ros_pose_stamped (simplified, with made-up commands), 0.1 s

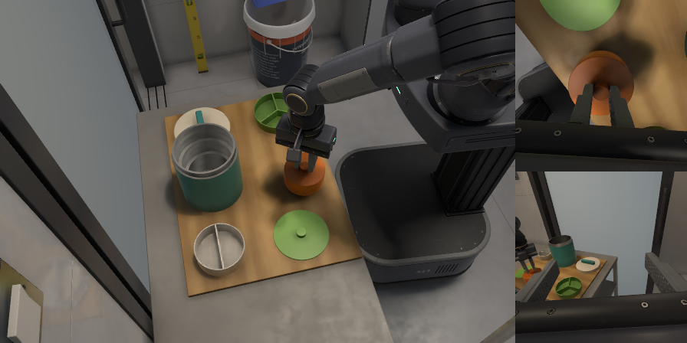R 292 -272 1121, 85 52 -11, 52 -85 0, 110. L 422 234 865, 0 0 -100, 88 -48 0, 20. Base. Camera 531 801 1685, -1 -56 -83, -99 10 -6
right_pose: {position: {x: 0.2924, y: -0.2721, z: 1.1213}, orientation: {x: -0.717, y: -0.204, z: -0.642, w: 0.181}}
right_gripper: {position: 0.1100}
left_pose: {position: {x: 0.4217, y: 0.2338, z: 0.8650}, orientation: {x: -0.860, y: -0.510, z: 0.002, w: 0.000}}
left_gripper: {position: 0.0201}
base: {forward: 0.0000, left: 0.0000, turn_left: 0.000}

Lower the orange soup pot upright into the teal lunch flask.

right_pose: {position: {x: 0.2918, y: -0.2721, z: 1.1215}, orientation: {x: -0.716, y: -0.204, z: -0.642, w: 0.181}}
left_pose: {position: {x: 0.4276, y: 0.2330, z: 0.9151}, orientation: {x: -0.835, y: -0.550, z: 0.002, w: 0.000}}
left_gripper: {position: 0.0000}
